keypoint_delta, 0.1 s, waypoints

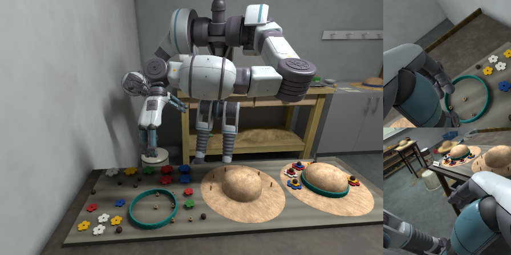R -85 339 1051, 58 62 53, 65 4 -76, 119, tips 21 -14 152, 30 130 154, 6 130 155. L -133 336 575, 1 100 1, -1 -1 100, 34, tips 21 -28 153, 34 -81 155, 9 -83 155. Base. Camera 541, 0 41 91, 100 1 0

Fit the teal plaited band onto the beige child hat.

R499501500501499499501499499t500500500 L500581501498500485500500511t501493499i500503499m500504499 B501500500
